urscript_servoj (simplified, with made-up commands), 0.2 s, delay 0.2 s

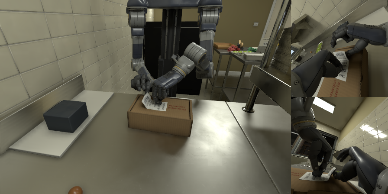R joints -17 -5 -7 87 -135 -37 151, 541 -87 126, 94 16 -30, 33 -28 90, 42, tips 14 18 125, 24 74 125, 6 74 125, -10 41 66, -21 39 59. L joints -2 34 -18 82 36 -76 -34, 545 -21 93, 9 -12 -99, -53 84 -15, 0, tips 16 -48 122, 18 -56 125, 6 -45 122, -11 -43 56, -22 -42 51. Torso joints 691. Base. Camera 1100 17 404, -87 -15 -46, -17 99 0
right: servoj([-0.2955, -0.0952, -0.1305, 1.5265, -2.3548, -0.6436, 2.6352])
right: rq_move(145)
right: set_thumb([0.014, 0.018, 0.125])
right: set_index([0.024, 0.074, 0.125])
right: set_middle([0.006, 0.074, 0.125])
right: set_ring([-0.010, 0.041, 0.066])
right: set_little([-0.021, 0.039, 0.059])
left: servoj([-0.0419, 0.5936, -0.3118, 1.4272, 0.6294, -1.3210, -0.5893])
left: rq_move(255)
left: set_thumb([0.016, -0.048, 0.122])
left: set_index([0.018, -0.056, 0.125])
left: set_middle([0.006, -0.045, 0.122])
left: set_ring([-0.011, -0.043, 0.056])
left: set_little([-0.022, -0.042, 0.051])
set_torso([0.691])
set_base([0.000, 0.000, 0.0000])

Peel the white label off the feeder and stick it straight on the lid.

right: servoj([-0.2912, -0.1018, -0.1151, 1.5290, -2.3788, -0.6329, 2.6629])
right: rq_move(147)
right: set_thumb([0.015, 0.019, 0.125])
left: servoj([-0.0530, 0.5856, -0.3187, 1.4300, 0.6199, -1.3195, -0.5755])
left: set_thumb([0.015, -0.045, 0.122])
left: set_index([0.024, -0.054, 0.125])
left: set_middle([0.005, -0.050, 0.125])
left: set_ring([-0.011, -0.044, 0.054])
left: set_little([-0.022, -0.043, 0.049])
set_base([0.000, 0.000, 0.0002])
